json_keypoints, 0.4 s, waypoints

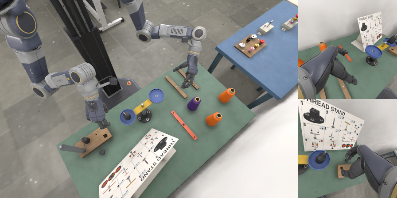R 418 -159 242, 1 6 -100, 87 -49 -2, 46, tips 15 16 125, 24 78 125, 6 77 125, -10 40 66, -21 39 60. L 454 274 202, -16 -59 -79, -96 26 0, 96, tips 15 11 124, 24 -103 125, 6 -104 125, -10 -40 66, -22 -39 60. Base. Camera 699 -112 900, -33 23 -92, 61 79 -1
{"right": {"points": [417.6, -166.0, 362.1, 389.9, -143.2, 242.9, 447.1, -175.6, 241.6], "thumb": [14.7, 16.5, 124.6], "index": [24.0, 77.6, 125.1], "middle": [5.8, 76.8, 125.1], "ring": [-9.6, 40.2, 65.7], "little": [-21.4, 39.2, 59.7]}, "left": {"points": [473.3, 344.6, 297.3, 398.2, 289.1, 202.2, 510.0, 258.4, 202.5], "thumb": [15.4, 10.5, 123.5], "index": [24.1, -102.7, 125.4], "middle": [6.1, -104.4, 125.3], "ring": [-10.0, -40.0, 65.8], "little": [-21.6, -39.2, 59.7]}, "base": [0.0, 0.0, 0.000]}

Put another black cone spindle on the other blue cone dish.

{"right": {"points": [388.8, -228.6, 334.2, 371.8, -197.3, 214.9, 408.9, -251.6, 213.6], "thumb": [14.8, 16.6, 124.6], "index": [24.2, 78.4, 125.1], "middle": [5.8, 77.4, 125.0], "ring": [-9.6, 40.3, 65.7], "little": [-20.8, 39.1, 59.1]}, "left": {"points": [473.3, 344.6, 297.7, 398.2, 289.2, 202.5, 510.1, 258.5, 202.8], "thumb": [15.4, 10.0, 124.0], "index": [24.2, -104.7, 125.2], "middle": [6.0, -104.6, 125.2], "little": [-21.4, -39.3, 59.8]}, "base": [-0.2, -0.2, 0.000]}
